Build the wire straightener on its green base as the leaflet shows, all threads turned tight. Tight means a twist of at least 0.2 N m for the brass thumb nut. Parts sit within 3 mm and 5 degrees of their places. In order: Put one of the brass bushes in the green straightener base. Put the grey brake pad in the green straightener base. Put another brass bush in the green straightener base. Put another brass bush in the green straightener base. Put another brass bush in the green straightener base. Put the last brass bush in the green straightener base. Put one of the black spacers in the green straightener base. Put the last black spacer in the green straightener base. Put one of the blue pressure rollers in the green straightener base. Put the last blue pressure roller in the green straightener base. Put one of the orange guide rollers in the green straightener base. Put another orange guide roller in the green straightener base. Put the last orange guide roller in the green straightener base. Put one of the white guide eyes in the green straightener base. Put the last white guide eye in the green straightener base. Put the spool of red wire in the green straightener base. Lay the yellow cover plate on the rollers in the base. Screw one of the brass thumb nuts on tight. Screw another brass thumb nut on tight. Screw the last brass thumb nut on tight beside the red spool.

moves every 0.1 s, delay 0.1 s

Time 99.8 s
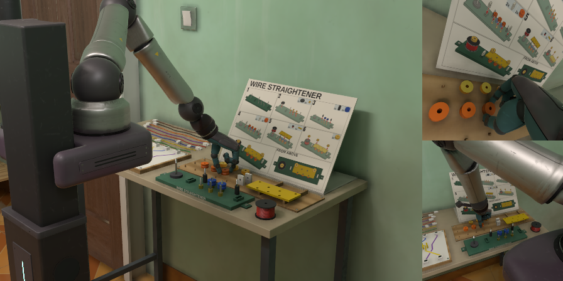C518 R511658663500600500596500527011t515528624i515564626m506544571r490540563l479539557e435535639

R495481483500510500500m500500497r500500497l500500498
R490479467500520500500
R485478450500530500500m500500497r500501497l500500498
R482479437500539500500
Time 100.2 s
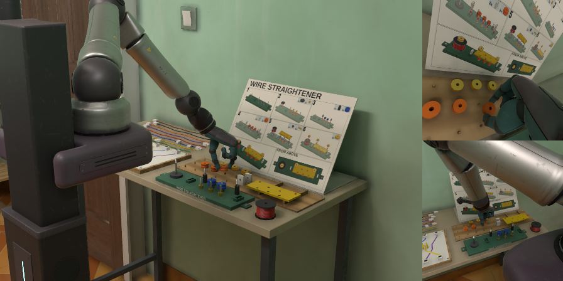C518 R508652655500600499600501510011t515527624i515564626m506544567r490540560l479539554e423535638

R480480430501544499500
R480484429500545499500m500500498r499501499l500501499
R481489433500542499500
R485495446500534499500
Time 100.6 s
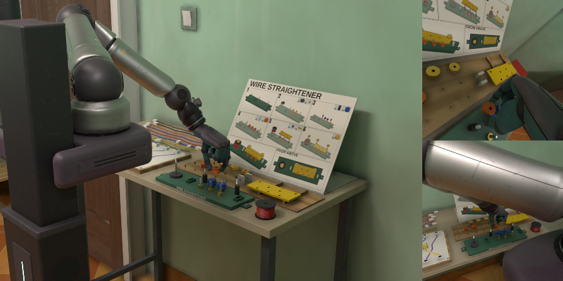C518 R502647631500600500591500459011t515527624i515564626m506544565r490542558l478540553e403545636

R489500460500525500500
R494502476499515500500
hold
hold
